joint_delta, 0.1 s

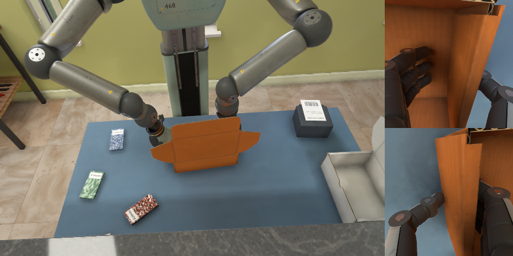R joints 68 43 -100 106 -56 -13 57, 436 -125 23, 0 28 -96, 3 96 28, 10, tips 0 -14 143, 23 14 147, 0 14 146, -23 14 146. L joints 81 18 -114 97 -69 -13 78, 443 96 24, 0 9 -100, 2 100 9, 51, tips 0 35 145, 23 -34 147, 0 -33 146, -23 -33 146. Torso joints 809. Base. Camera 1023 -93 858, -64 5 -77, 15 99 -6

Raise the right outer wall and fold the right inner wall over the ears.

R501499501499500502501490t500503499i500499499m500499499r500499499 L500501501501498500500509t500500500i500496502m500491501r500488501 T499 B500500500
